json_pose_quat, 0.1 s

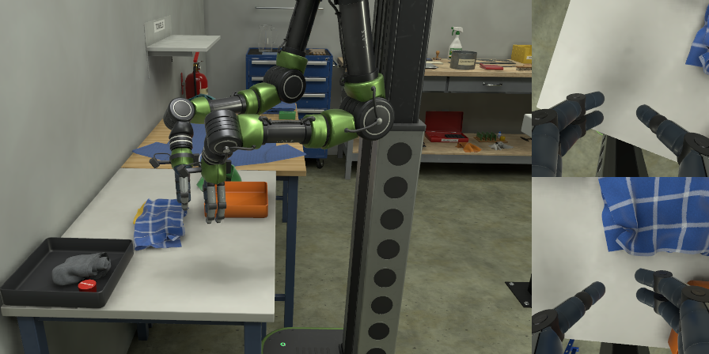R 442 85 131, 0 0 -100, 21 -98 0, 32, tips 0 -25 145, 12 24 147, -12 24 146. L 350 238 170, 7 0 -100, 34 -94 2, 34, tips 0 26 145, 12 -25 146, -12 -25 146. Base. Camera 217 1305 686, 0 -93 -37, -100 -1 1
{"right": {"position": [0.442, 0.085, 0.131], "rotation": [0.001, 0.994, 0.105, 0.002], "gripper": 0.032, "thumb": [0.000, -0.025, 0.145], "index": [0.012, 0.024, 0.147], "middle": [-0.012, 0.024, 0.146]}, "left": {"position": [0.350, 0.238, 0.170], "rotation": [0.004, 0.985, 0.171, 0.034], "gripper": 0.034, "thumb": [0.000, 0.026, 0.145], "index": [0.012, -0.025, 0.146], "middle": [-0.012, -0.025, 0.146]}, "base": [0.000, 0.000, 0.000]}

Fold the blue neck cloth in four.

{"right": {"position": [0.441, 0.085, 0.131]}, "left": {"position": [0.349, 0.238, 0.171], "thumb": [0.000, 0.026, 0.146], "middle": [-0.012, -0.026, 0.147]}, "base": [0.027, 0.000, 0.000]}
